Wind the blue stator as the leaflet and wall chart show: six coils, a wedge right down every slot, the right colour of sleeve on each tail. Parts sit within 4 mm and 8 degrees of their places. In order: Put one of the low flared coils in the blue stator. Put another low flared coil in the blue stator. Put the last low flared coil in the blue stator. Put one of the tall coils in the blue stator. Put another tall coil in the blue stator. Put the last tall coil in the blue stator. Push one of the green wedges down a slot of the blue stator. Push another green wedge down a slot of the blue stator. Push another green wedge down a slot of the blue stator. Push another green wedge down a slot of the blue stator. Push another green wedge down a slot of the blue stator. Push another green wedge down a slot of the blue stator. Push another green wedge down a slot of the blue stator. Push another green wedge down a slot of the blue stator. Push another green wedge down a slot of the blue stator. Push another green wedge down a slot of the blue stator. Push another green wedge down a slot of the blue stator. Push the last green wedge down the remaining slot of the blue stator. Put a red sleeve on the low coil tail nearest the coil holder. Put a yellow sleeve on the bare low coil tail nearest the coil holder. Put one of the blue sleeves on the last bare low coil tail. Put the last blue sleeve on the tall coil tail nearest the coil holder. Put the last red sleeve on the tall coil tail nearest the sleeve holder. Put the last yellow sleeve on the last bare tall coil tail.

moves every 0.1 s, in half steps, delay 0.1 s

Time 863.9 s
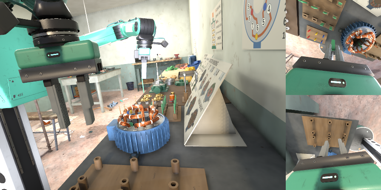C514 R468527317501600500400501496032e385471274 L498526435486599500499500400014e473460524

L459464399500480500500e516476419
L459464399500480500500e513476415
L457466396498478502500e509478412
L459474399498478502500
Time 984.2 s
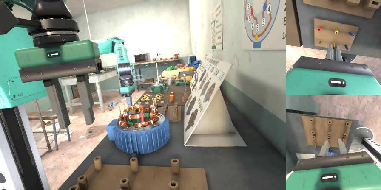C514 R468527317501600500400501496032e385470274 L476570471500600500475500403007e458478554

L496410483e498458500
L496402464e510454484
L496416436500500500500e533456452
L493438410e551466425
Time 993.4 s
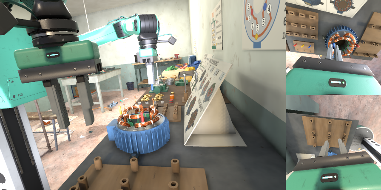C514 R468527317501600500400501496032e385470274 L507531410498600497475496403007e479462500

L499520504e503510497
L498510502e501502494
hold
hold
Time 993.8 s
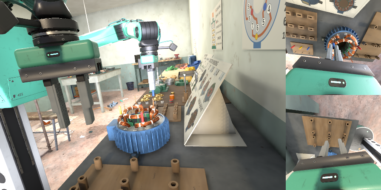C514 R468527317501600500400501496032e385470274 L507535410498600496475496403007e479463500

hold
L499498504
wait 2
L498502502
L498506502
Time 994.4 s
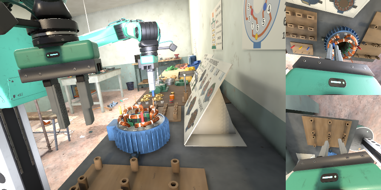C514 R468527317501600500400501496032e385470274 L507535410498600496475496403007e479463500

hold
hold
hold
L497504503500500498500
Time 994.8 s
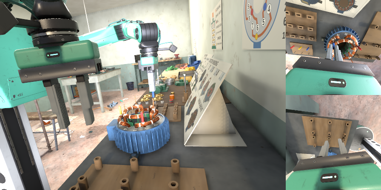C514 R468527317501600500400501496032e385470274 L507536410498600496475496403007e479463500

L495510503
L495514503
L497514503
L499510504
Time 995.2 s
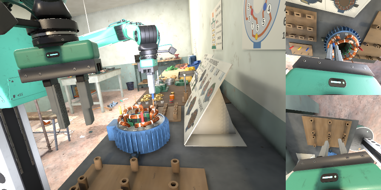C514 R468527317501600500400501496032e385470274 L506539410499600497475496403007e479464500

hold
hold
hold
L498514502502500500500
L498530500
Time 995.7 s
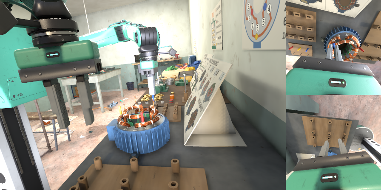C514 R468527317501600500400501496032e385470274 L506540410499600497475496403007e480465500

L498540500
L498536500500500498500
L498520502
hold
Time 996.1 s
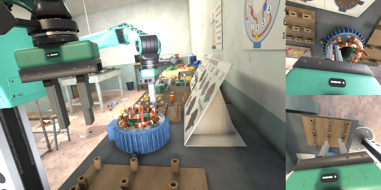C514 R468527317501600500400501496032e385470274 L506548410499600498475498403007e480469498

hold
L498500502500500500514
hold
L498498502
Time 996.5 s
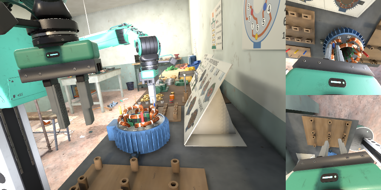C514 R468527317501600500400501496032e385470274 L506548410499600498475498403021e480469498

hold
hold
hold
L499492504e499492496
L499466504
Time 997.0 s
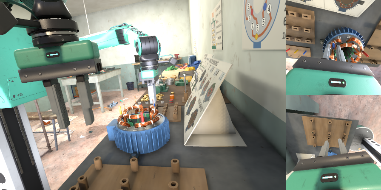C514 R468527317501600500400501496032e385470274 L506548410499600498475498403021e480469498

L496444507
L485448531
L472472561
L461500586e485492579
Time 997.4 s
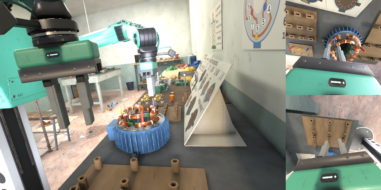C514 R468527317501600500400501496032e385470274 L505540412499600498475498403021e479464501

L454520598500500500500e480500590
L451528602e476506591
L449532601502500500500e472510592
L451530602e466510589
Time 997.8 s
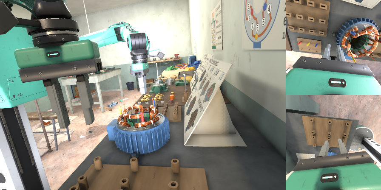C514 R468527317501600500400501496032e385470274 L496542431500600498475498403021e475463520

L451534600
L459550585
L467568565502500498500
L482580535
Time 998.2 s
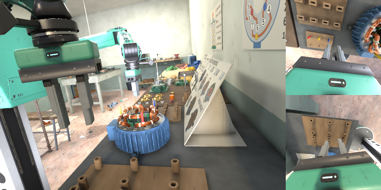C514 R468527317501600500400501496032e385470274 L487551451500600498475498403021e467467539

L494580511e510536494
L498566500e514528483
L498548500
L498530502
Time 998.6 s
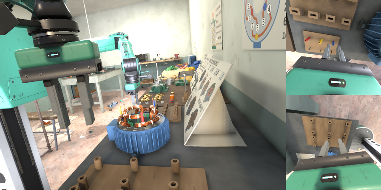C514 R468527317501600500400501496032e385470274 L485567455500600500475500403021e468474540

L498520502
L500508502
hold
L498500502
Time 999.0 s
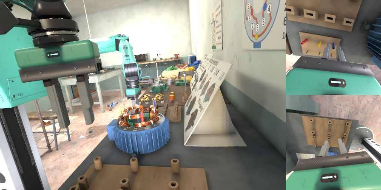C514 R468527317501600500400501496032e385470274 L485572456500600500475500403021e469477539

hold
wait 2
L500498500500500500479
hold
hold
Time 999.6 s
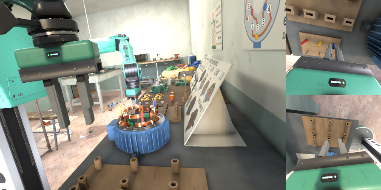C514 R468527317501600500400501496032e385470274 L485572456500600500475500403008e469477538

L498498502
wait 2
L498494502
L498486500
L498462500
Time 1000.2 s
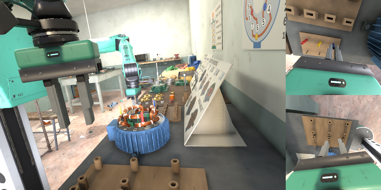C514 R468527317501600500400501496032e385470274 L485571456500600500475500403007e469477539

L498430500
L496412483e497456495
L495420450e515454460
L493432419
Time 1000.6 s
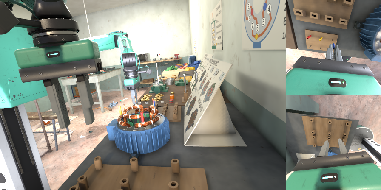C514 R468527318501600499400501496032e385470274 L485557453501600499475500403007e467471540

L493440402502500500500
L491444400
L491446400
L491444400e523470405
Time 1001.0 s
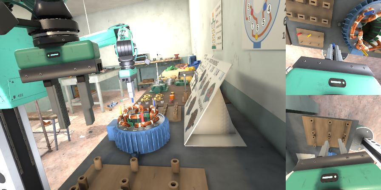C514 R468527317501600500400501496032e385471274 L483545433500600501475501403007e474464524

L491444400500500498500
L491442400
L491446402
L491444402500500500500e503476404
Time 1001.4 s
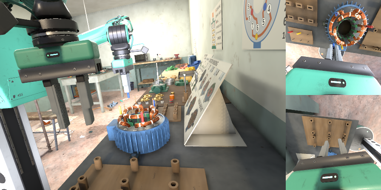C514 R468527317501600500400501496032e385470274 L482533411501600501475502403007e477457504

L491444402e497476403
L493454412e495484413
L494476433e495496429
L497500458e498506452
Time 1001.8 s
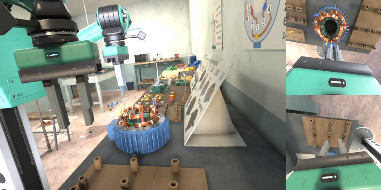C514 R468527317501600500400501496032e385470274 L480523391501600502475502403007e477453484

L498524483
L498532500
L497526503
L497514503
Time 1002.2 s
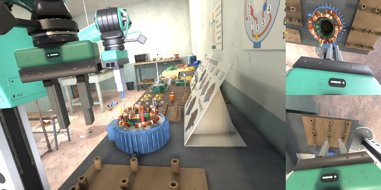C514 R468527317501600500400501496032e385470274 L480528387501600501475502403007e477455478

hold
L498502502
hold
hold
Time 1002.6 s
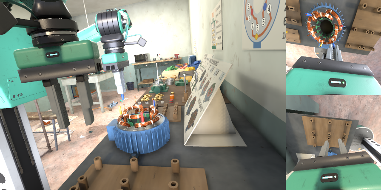C514 R468527317501600500400501496032e385470274 L480530387501600501475502403007e477456478

L499498504
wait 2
L498502502
L498504502
hold
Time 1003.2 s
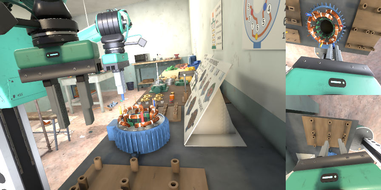C514 R468527317501600500400501496032e385470274 L480530387501600501475502403007e477456478

L499500504
hold
hold
L497504503500500498500
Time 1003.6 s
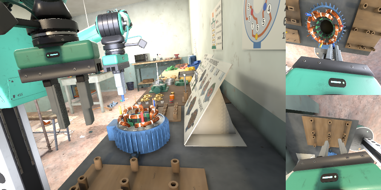C514 R468527317501600500400501496032e385470274 L480531387501600501475502403007e477456478

L497510503
L497514503
L499514504
L499510504
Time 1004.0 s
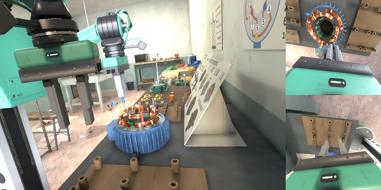C514 R468527317501600500400501496032e385470274 L479533387502600502475502403007e478457478

hold
hold
hold
L499514504
L499530504502500498500
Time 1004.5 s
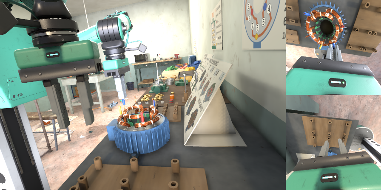C514 R468527317501600500400501496032e385470274 L480534387502600502475502403007e478458478

L499538504
L501534504
L501522504e501510494
hold
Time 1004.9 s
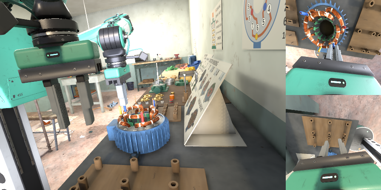C514 R468527317501600500400501496032e385470274 L480542388503600503475504403007e479462477

L497498503
hold
L499498504500500500514
hold
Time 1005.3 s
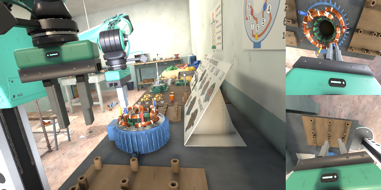C514 R468527317501600500400501496032e385470274 L480542388503600503475503403007e479462477

hold
L498498502
L498494502
L498470502
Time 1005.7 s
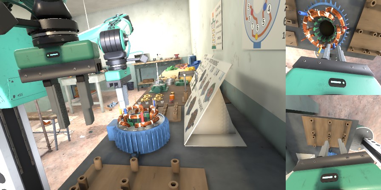C514 R468527317501600500400501496032e385470274 L480542388502600503475504403021e479462477

L499446506
L500448529498500500500
L502470556
L508500586e503496579
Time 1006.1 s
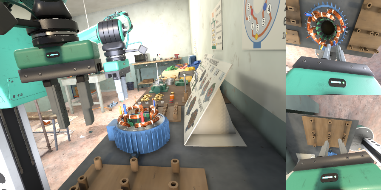C514 R468527317501600500400501496032e385470274 L480534390503600503475503403021e478458480

L512524603e501502590
L512534613500500502500
L511536611
L511536611
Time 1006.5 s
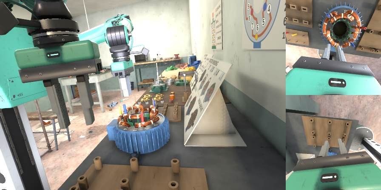C514 R468527317501600500400501496032e385470274 L483538410502600502475502403021e478458499

L511536611500500500500e482518599
L510534613e476518599
L511534611500500502500e471518594
L512536611
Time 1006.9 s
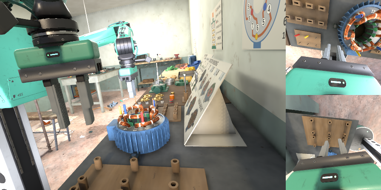C514 R468527317501600500400501496032e385470274 L485545432502600501475502403021e475462520

L512536611
L511536611500500500500
L511534609e453524584
L511534609e447520583
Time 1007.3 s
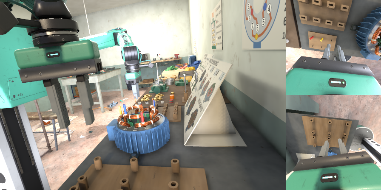C514 R468527317501600500400501496032e385470274 L489554459501600501475501403021e463469546

L512536605498500500500e448522570
L508544584
L504548554
L501546525502500500500
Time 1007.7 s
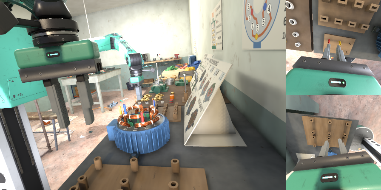C514 R468527318501600500400501496032e385470274 L491562477501600499475499403021e455472557

L498542508
L498530500
L498520500
L498508500
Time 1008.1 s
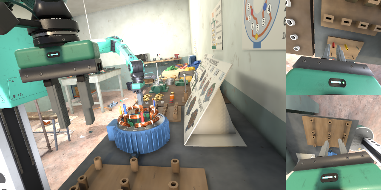C514 R468527317501600500400501496032e385470274 L491571480500600500475500403021e456476557

L498502500
hold
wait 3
L498500500
hold
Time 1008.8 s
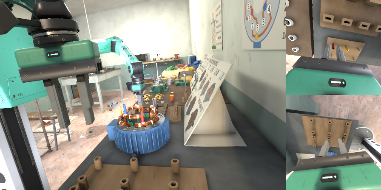C514 R468527317501600500400501496032e385470274 L491572480500600500475500403021e456477557

hold
hold
L498498500500500500479
hold
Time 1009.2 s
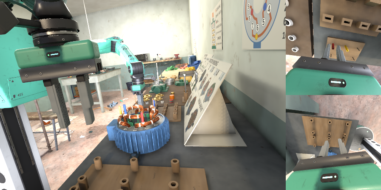C514 R468527317501600500400501496032e385470274 L491572480500600500475500403019e456477556

hold
hold
hold
hold
L500494500
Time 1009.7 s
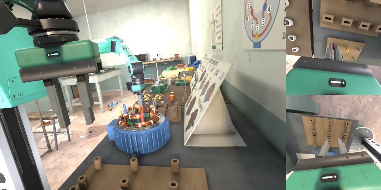C514 R468527318501600500400501496032e385470274 L491572480500600500475501403007e456477556

L500488502
L500464502
L500432502e488472510
L497416485e496464499
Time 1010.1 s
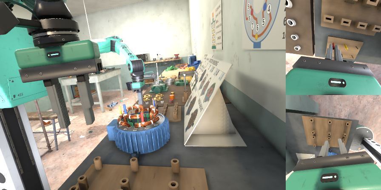C514 R468527317501600500400501496032e385470274 L491567480500600500475500403007e455476557

L496418452498500500500e515464479
L497428421e537466453
L496438405e549466433
L496442399e551468425
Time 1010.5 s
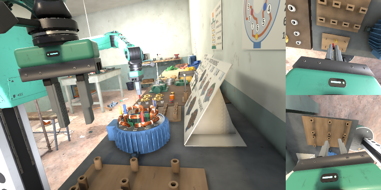C514 R468527318501600499400501496032e385470274 L491551468501600499475499403007e457468554

L493444400498500500500e545468424
L494442398e542468419
L496442399e539470414
L496442399498500500500e536470412
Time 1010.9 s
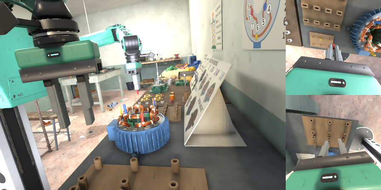C514 R468527317501600499400501496032e385470274 L490538444501600499475499403007e469459533

L496444399e529470412
L496444399e526472411
L495444401498500500500e522476411
L495452411496500499500e516480419
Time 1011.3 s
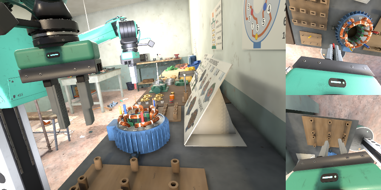C514 R468527317501600500400501496032e385470274 L489526422501600498475498403007e474453514

L495474431
L497500458
L498522483
L498532500
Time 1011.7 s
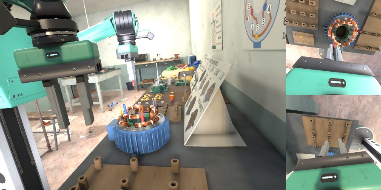C514 R468527317501600500400501496032e385470274 L489524412501600497475497403007e475452506

L499526504
L500514502
L498506502
hold
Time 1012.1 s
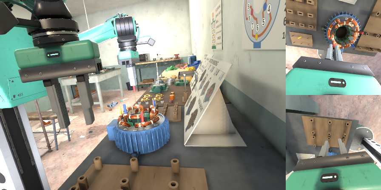C514 R468527317501600500400501496032e385470274 L489529412501600497475497403007e476455505

hold
L499500504
hold
hold
hold
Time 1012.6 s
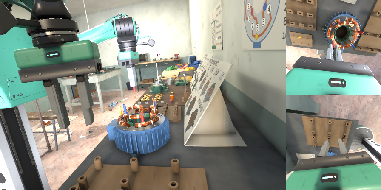C514 R468527317501600500400501496032e385470274 L489529412501600497475497403007e477455505

hold
L499498504
hold
L497498503
L497498503
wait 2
L500502502
